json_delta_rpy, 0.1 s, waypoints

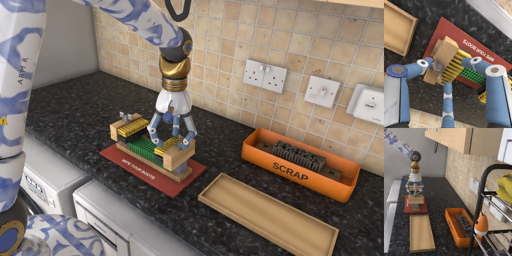R 501 35 124, 1 0 -100, -1 100 0, 57, tips 0 -38 147, 31 18 146, -31 18 147. Base. Camera 25 -342 526, 71 48 -51, 59 -81 6

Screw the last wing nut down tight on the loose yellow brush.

{"arm": {"position": {"x": -10.1, "y": 12.8, "z": 0.1}, "rotation": {"roll": 0.4, "pitch": 0.0, "yaw": -0.3}, "grip": 0.41, "thumb": {"thumb_x": 0.0, "thumb_y": -0.8, "thumb_z": 0.4}, "index": {"index_x": -0.8, "index_y": -0.6, "index_z": 0.0}, "middle": {"middle_x": 0.7, "middle_y": -0.6, "middle_z": 0.0}}, "base": {"forward": -0.4, "left": 0.0, "turn_left": 0.0}}
